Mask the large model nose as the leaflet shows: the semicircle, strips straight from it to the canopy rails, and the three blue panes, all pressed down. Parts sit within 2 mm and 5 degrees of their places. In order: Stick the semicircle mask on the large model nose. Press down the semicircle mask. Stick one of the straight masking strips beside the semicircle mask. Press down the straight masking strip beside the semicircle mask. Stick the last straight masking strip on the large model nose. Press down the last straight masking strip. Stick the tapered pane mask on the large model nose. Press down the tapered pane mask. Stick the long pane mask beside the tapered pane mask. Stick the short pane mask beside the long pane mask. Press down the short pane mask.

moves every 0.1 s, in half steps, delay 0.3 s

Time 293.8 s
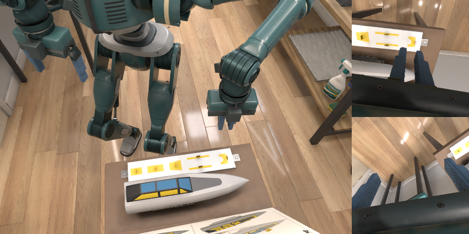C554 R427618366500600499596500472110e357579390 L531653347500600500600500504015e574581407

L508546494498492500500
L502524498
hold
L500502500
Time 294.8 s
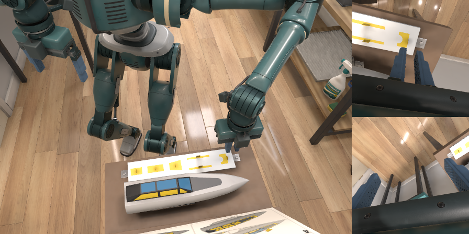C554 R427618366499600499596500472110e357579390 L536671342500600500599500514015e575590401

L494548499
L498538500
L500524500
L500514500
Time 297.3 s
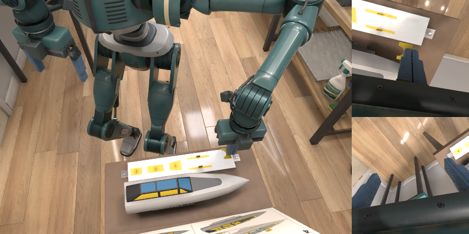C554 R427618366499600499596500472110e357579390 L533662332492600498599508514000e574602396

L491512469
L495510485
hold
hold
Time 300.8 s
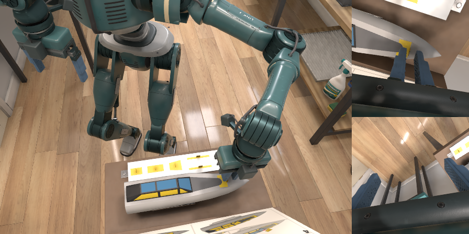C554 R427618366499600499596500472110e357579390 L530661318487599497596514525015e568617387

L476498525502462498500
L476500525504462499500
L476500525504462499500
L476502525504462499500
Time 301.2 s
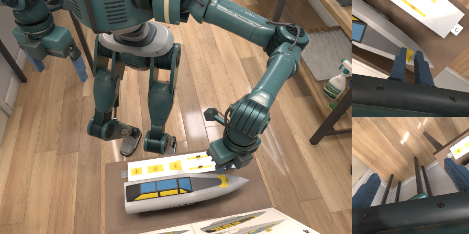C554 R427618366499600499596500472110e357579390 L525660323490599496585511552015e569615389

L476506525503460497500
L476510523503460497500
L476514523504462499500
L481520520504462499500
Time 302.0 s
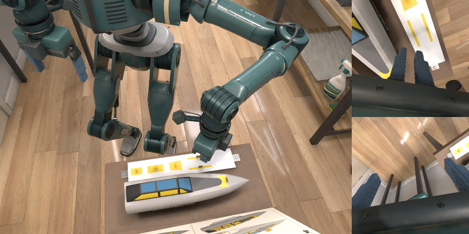C554 R427618366499600499596500472110e357579390 L516664333495600496543506590015e569616390

L498534502504462499500
L500534502502462498500
L500534502503462497500
L500534500503462497500
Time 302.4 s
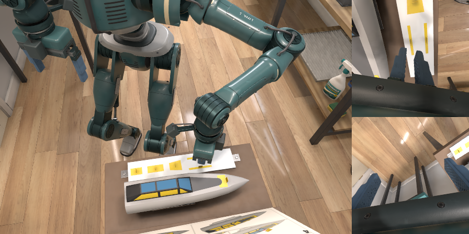C554 R427618366499600499596500472110e357579390 L514671334497600498515502599015e568620389

L500528498502468498500
L500518500500482498500
L500508502500494500500
hold
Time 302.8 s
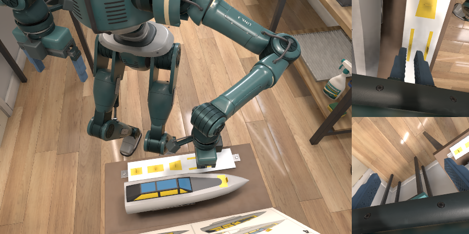C554 R427618366499600499596500472110e357579390 L514678334499600500488500599015e567624389

L500498498500500500500
hold
L500500500
hold
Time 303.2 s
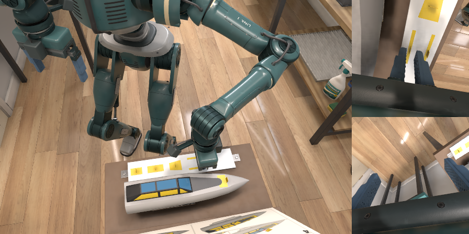C554 R427618366499600499596500472110e357579390 L514679334499600500486500599015e567624389

L500506500
L498512500
L498516500
L500514500
L500510500
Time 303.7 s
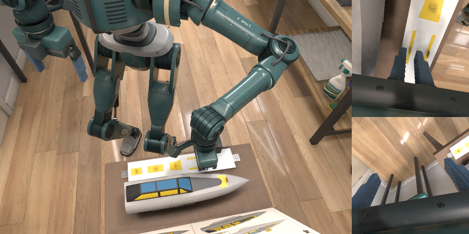C554 R427618366499600499596500472110e357579390 L514680334500600500486500599015e566625389

L500506500
L500504500
hold
hold
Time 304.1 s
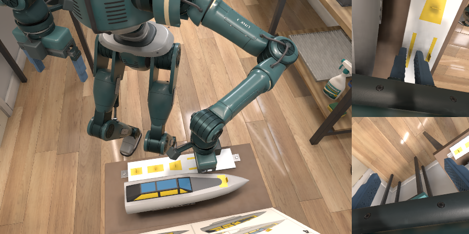C554 R427618366499600499596500472110e357579390 L514683334500600500486500599015e566625389

L500500500500500500485
hold
hold
hold
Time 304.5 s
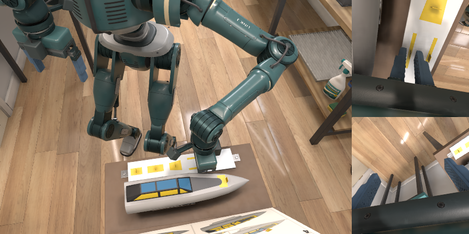C554 R427618366499600499596500472110e357579390 L514683334500600500486500599013e566626389

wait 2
L500488500
L500474500500500502500
L500446500499498504500
L500414498497494505500
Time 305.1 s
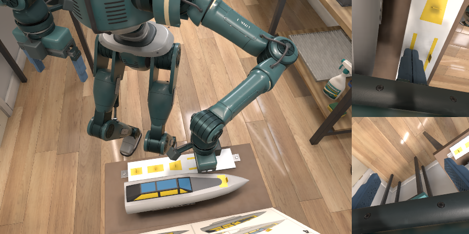C554 R427618366499600499596500472110e357579390 L514683334500600500486500599000e566626389

L500412490501492506500
L504414474500490508500
L506430448500490510500
L507456424500492510500
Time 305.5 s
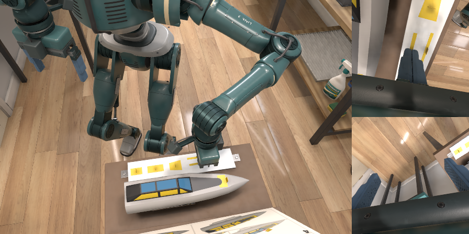C554 R427618367500600499596500472110e357579390 L514673334497600499484501599000e568621389

L506484411500492508500
L507504417501492506500
L503516443499494506500
L501520469499496504500
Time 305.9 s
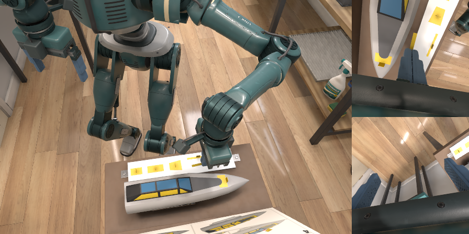C554 R427618366499600499596500472110e357579390 L516658321490599498476499597000e562624380

L501516486
L501508494
hold
L500502500
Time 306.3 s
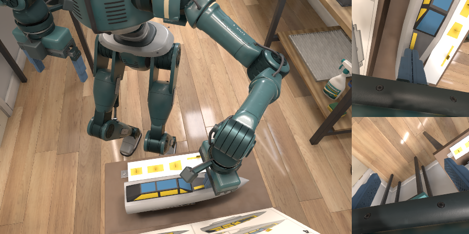C554 R427618366499600499596500472110e357579390 L516660311486599498473498596000e557626376

hold
hold
L500506500
L500510498
L498510498
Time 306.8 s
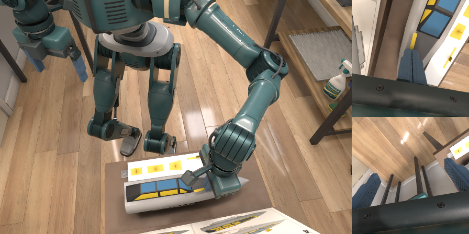C554 R427618366499600499596500472110e357579390 L516661310486599498472498596000e557627376

L498508500
L500506500
L500506500500500500515
L500504500
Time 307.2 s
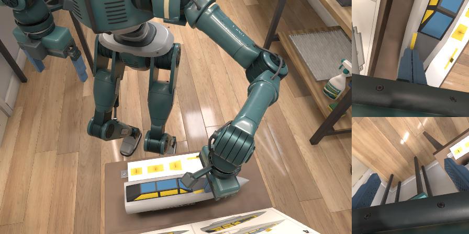C554 R427618366499600499596500472110e357579390 L516663310486599498472498596000e557627376

L500500500
hold
hold
hold
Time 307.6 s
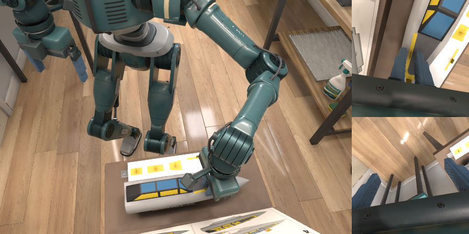C554 R427618366499600499596500472110e357579390 L516664310486599498472498596015e557627376

L508500502
L517502506498500500500
L521504505
L522504501
L516504493
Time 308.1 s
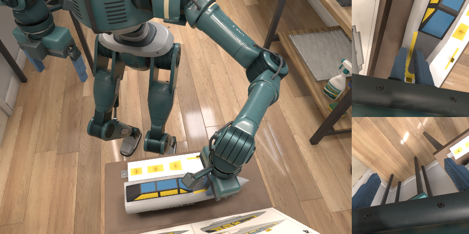C554 R427618366499600499596500472110e357579390 L518664310486599498472498596015e558627377

L510506490
L504508491
L501510494
hold
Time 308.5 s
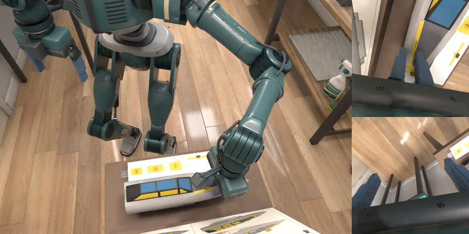C554 R427618366499600499596500472110e357579390 L521665310486599497472499596015e559626378

hold
hold
L502490500
L503472503
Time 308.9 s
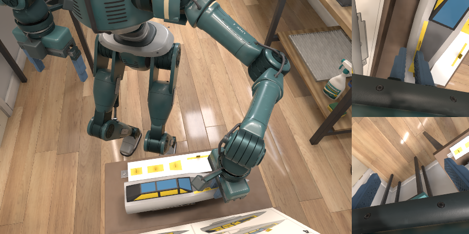C554 R427618366500600499596500472110e357579390 L521665309486599497472499596015e559626378

L500458518500502498500
L495458540501504496500
L485474566499506494500
L476488589499506494500
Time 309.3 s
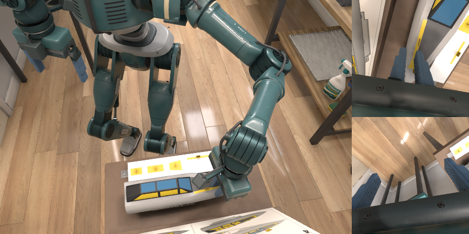C554 R427618366499600500596500472110e357579390 L522661310487599498473499596015e560624378

L471500600502506492500
L471512598502508492500
L477538585501508494500
L481562567503508495500
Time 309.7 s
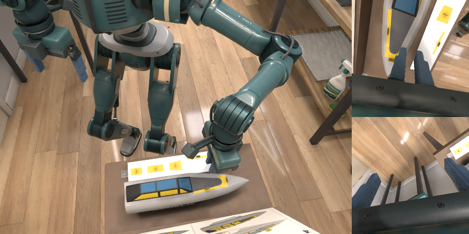C554 R427618366499600500596500472110e357579390 L517657328492600498477501597015e567618387

L489578541503506495500
L494582517501506494500
L499566504501506494500
L500544500
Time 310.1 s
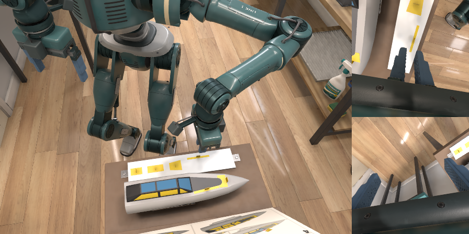C554 R427618366500600499596500472110e357579390 L513669342497600499483500598015e571613392

L500522500
L500510500
L500502500
hold
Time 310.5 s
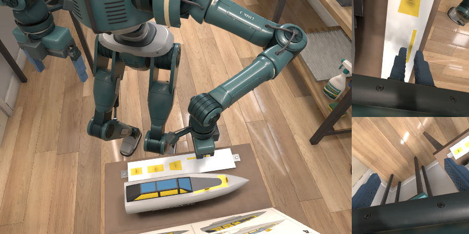C554 R427618366499600499596500472110e357579390 L513679342499600500485500599015e570618392

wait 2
L500506500
L500512500
L500516500
L500514500
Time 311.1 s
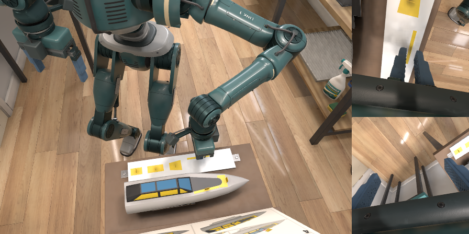C554 R427618366499600499596500472110e357579390 L513680342499600500485500599015e570619392

L500510500
L500508500
hold
hold
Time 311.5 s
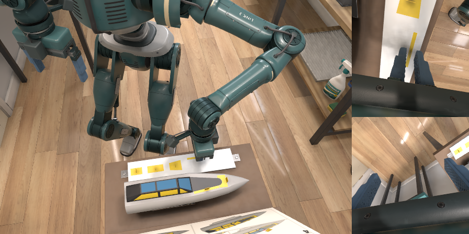C554 R427618366499600499596500472110e357579390 L513682342499600500485500599015e570620392

L500500500500502500485
hold
hold
hold
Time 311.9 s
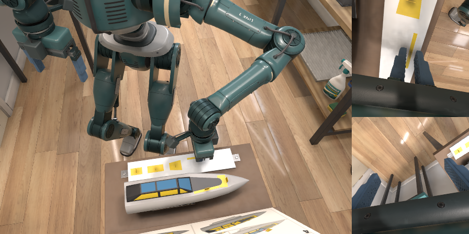C554 R427618366499600499596500472110e357579390 L513683342499600500485500599015e570620392

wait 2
L500488500
L500474500
L500448500498502502500
L498422498497504505500
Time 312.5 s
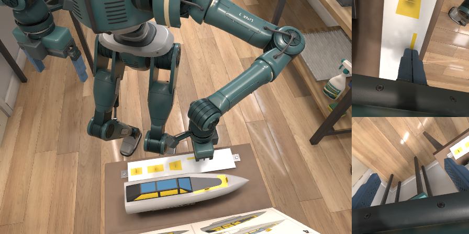C554 R427618366499600499596500472110e357579390 L513683342499600500486500599000e570620392

L501420488498508508500
L502420472500510510500
L504436446500510510500
L507462424498510510500
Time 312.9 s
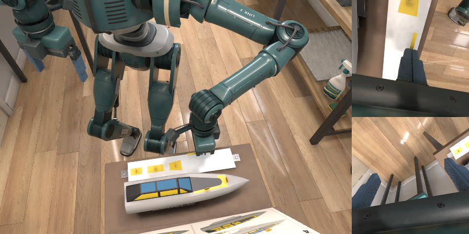C554 R427618366500600499596500472110e357579390 L513672342497600498488501599000e571613392

L507484417498510508500
L505498425498508508500
L502508445499506506500
L502512466
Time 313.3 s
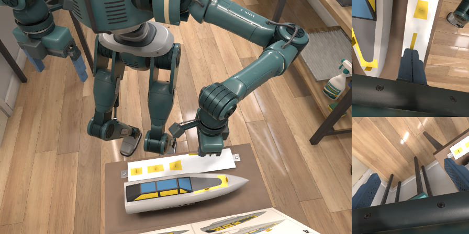C554 R427618366499600499596500472110e357579390 L514660329489599498495502600000e567619386

L502508484498502502500
L501504494
hold
hold
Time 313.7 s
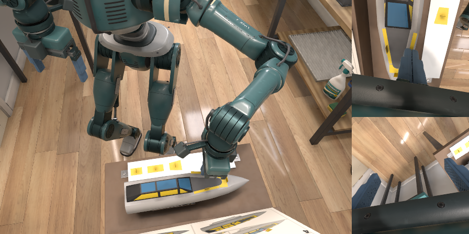C554 R427618366499600499596500472110e357579390 L515661319486599498499502600000e563624382

L498506500
L498510500
L500512502
L500508500
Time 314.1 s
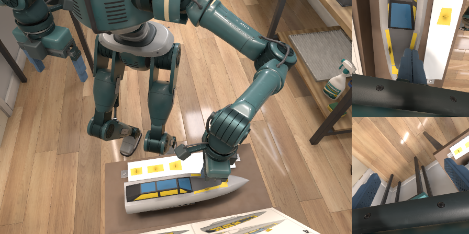C554 R427618366499600499596500472110e357579390 L515662319485599497499503600000e563624382

L500506500
L498504500502500500515
hold
L500500498500500500500
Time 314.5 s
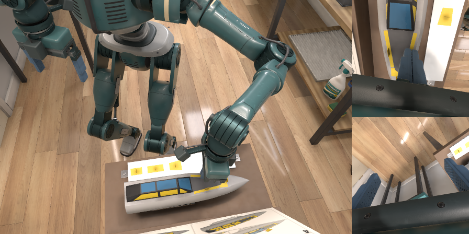C554 R427618366499600499596500472110e357579390 L515663319485599497499503600000e563624382

hold
L500498500
hold
hold
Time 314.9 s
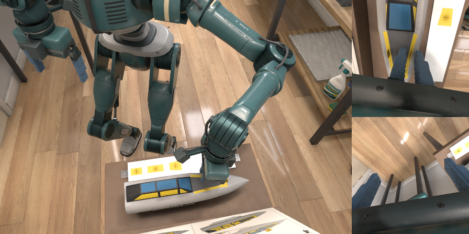C554 R427618366499600499596500472110e357579390 L515664319485599498499502600015e562624382

L508500500
L518500502
L522502503
L521506507
L514508511
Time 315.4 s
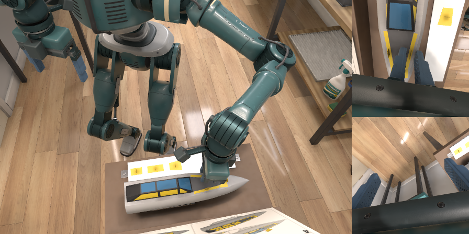C554 R427618366499600499596500472110e357579390 L516664319485599498499502600015e563624383

L508506512
L502508509
L501508504
L500506502
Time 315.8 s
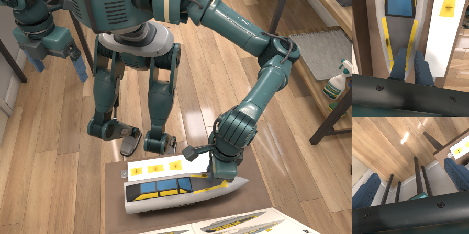C554 R427618366499600499596500472110e357579390 L519665321485599498499502600015e566621386

hold
hold
L502490502
L503472505500502498500
